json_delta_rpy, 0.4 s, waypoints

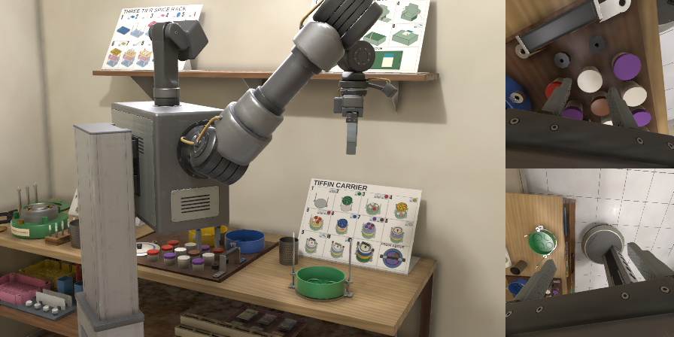R 414 -263 515, 0 0 -100, -64 -77 0, 110. L 338 413 78, 0 0 -100, -100 5 0, 55. Camera -431 -1314 715, 47 86 -19, 88 -48 0

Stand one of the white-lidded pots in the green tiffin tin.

{"right": {"position": {"x": 0.1, "y": -0.4, "z": -0.1}}, "left": {"position": {"x": 0.4, "y": -0.2, "z": -34.7}, "rotation": {"roll": -0.2, "pitch": 0.4, "yaw": 0.0}}}
